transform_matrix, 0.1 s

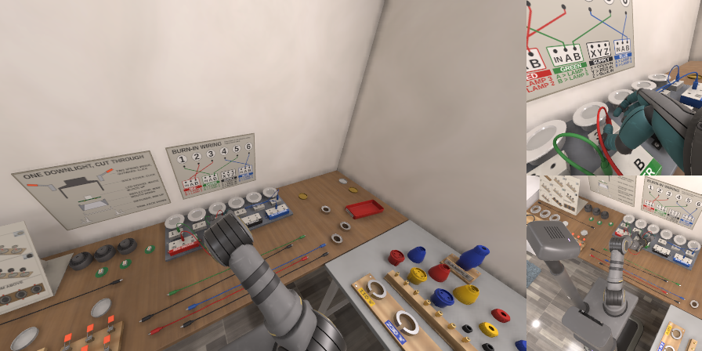R 659 60 87, 69 41 -59, 55 -84 5, 10, tips 16 23 91, 15 55 91, 5 37 57. Base. Camera 20 122 756, 75 -34 -57, -42 -91 0
matrix: 0.474 0.545 0.692 0.659 0.358 -0.837 0.415 0.060 0.805 0.051 -0.591 0.087; gripper: 0.010; thumb: 0.016 0.023 0.091; index: 0.015 0.055 0.091; middle: 0.005 0.037 0.057
base: 0.000 0.000 0.000

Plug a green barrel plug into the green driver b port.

matrix: 0.431 0.691 0.580 0.612 0.486 -0.720 0.496 0.104 0.760 0.068 -0.646 0.112; gripper: 0.011; index: 0.014 0.056 0.092; middle: 0.005 0.037 0.062
